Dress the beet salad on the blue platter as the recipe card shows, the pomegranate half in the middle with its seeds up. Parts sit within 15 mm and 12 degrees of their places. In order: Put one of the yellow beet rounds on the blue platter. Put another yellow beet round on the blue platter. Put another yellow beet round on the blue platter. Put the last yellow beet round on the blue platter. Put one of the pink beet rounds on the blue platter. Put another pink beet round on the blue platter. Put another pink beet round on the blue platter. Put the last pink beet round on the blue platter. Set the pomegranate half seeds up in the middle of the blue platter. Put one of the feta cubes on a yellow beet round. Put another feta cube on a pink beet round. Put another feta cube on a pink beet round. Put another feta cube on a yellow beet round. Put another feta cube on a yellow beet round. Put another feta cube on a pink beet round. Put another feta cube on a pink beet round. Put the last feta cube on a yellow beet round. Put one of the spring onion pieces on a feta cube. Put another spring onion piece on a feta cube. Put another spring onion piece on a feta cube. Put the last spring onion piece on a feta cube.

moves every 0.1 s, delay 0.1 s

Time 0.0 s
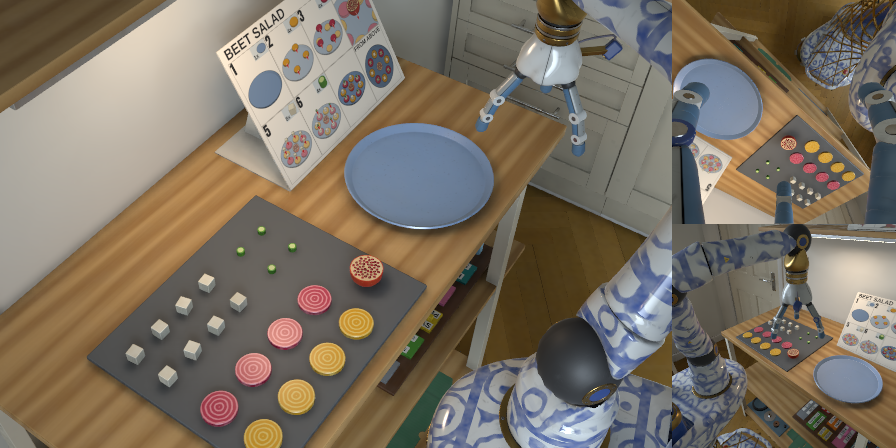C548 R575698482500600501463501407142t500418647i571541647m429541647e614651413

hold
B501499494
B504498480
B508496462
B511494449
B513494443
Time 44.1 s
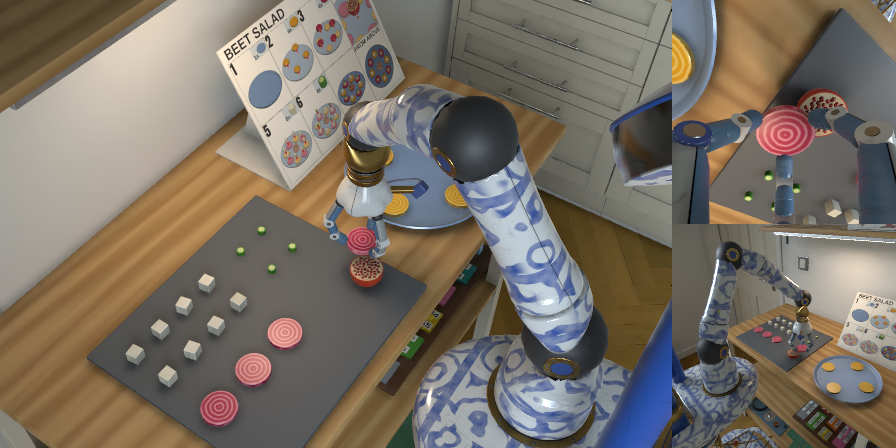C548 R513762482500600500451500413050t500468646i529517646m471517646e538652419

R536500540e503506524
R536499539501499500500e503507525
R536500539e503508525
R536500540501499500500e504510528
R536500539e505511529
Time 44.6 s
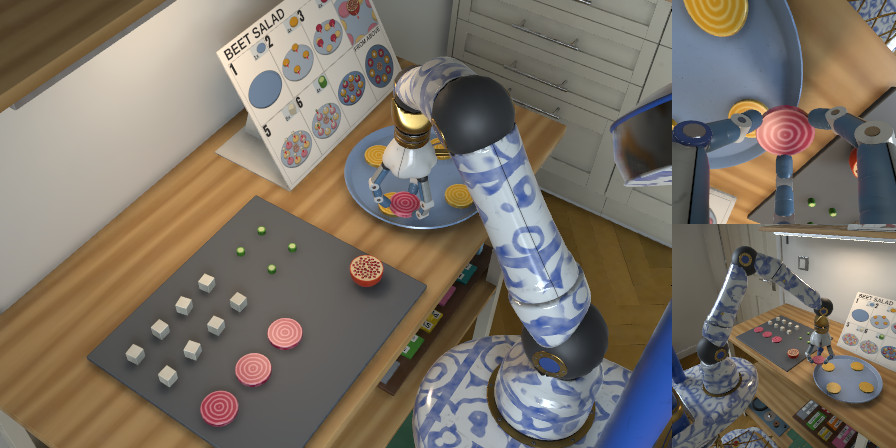C548 R533762503500600500453499412050t500468646i529517646m471517646e539656433

R536500539501499500500e506513529
R536500539
R535501539501499500500
R535505539
R534510537501499500500e523517534
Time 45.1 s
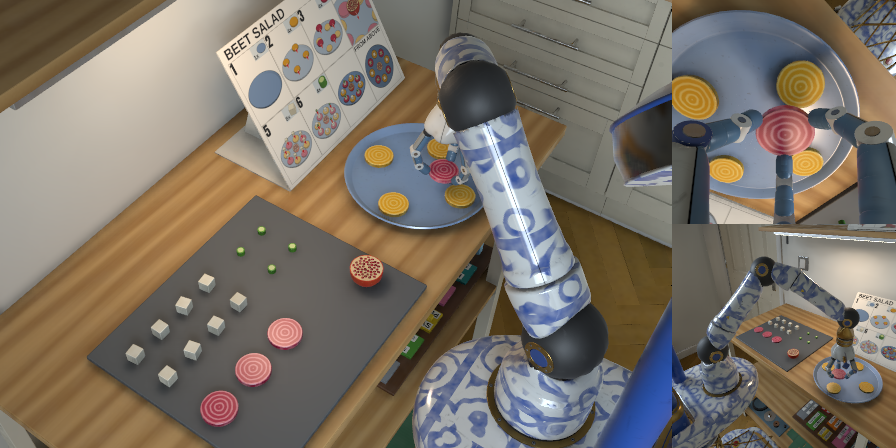C548 R553763524500600499455499411050t500468646i529517646m471517646e544663450

R526517529e527514529
R518521519501499500500e523512522
R509520510e513509514
R503516504e507505508
R500512500e506502504
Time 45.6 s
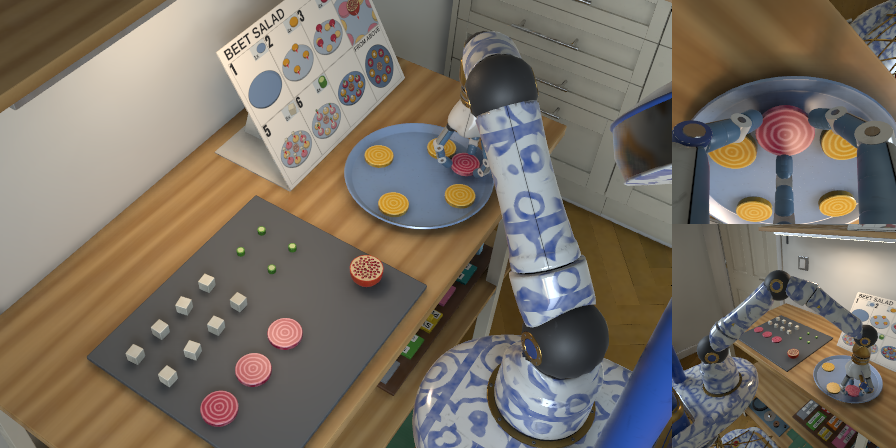C548 R564772536500600499456499410050t500468646i529517646m471517646e554671464

R500508500t500506499i490495497m508494498e505501502
R500504500e503501501
hold
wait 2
R499501500t500503499i495497499m504497499
Rt500500499i500500501m501500500
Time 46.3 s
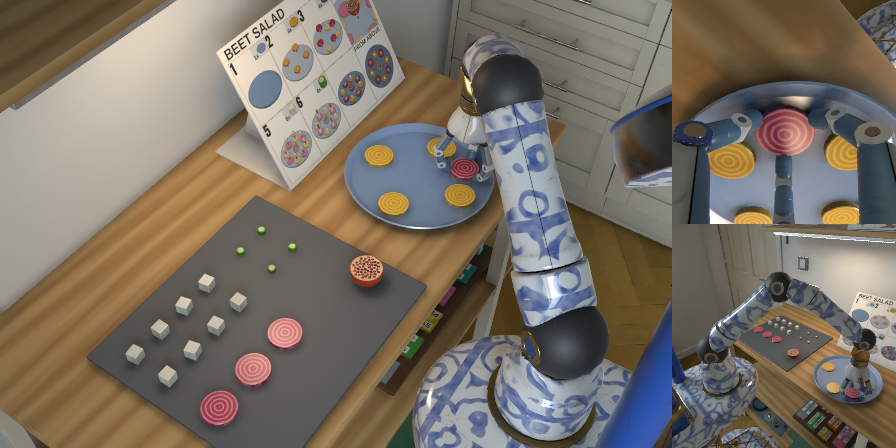C548 R564775536500600500456500410050t500468646i529518646m471517646e556672465

Rt500499500i501500500m499501500
Rt500499500i501501500m499501500
Rt500498500i502502500m498501500
R500499499t500497500i503502500m497502500
R500492499t500489500i509505500m491505500
R498484498t500489500i510505500m491506500
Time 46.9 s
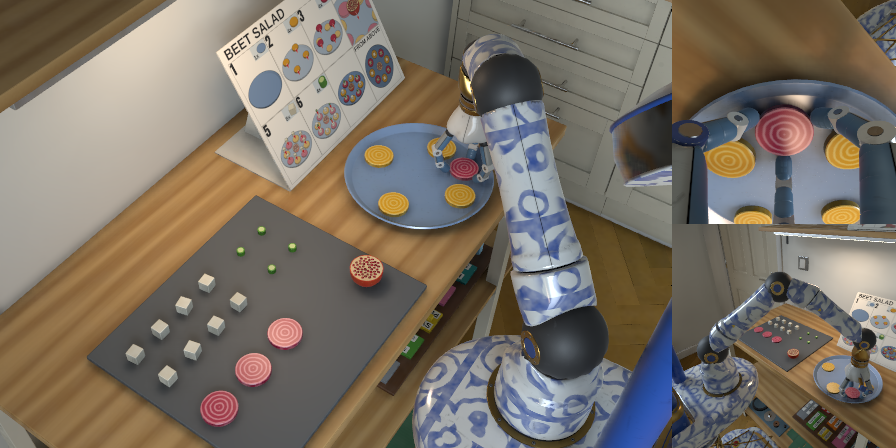C548 R563774536500600500456500410057t500464646i532519646m468518646e556672465

R491475490500501500500i506503500m494504500
R482471480500502500500
R473477469500503500500
R467487461
R464495458499502500500
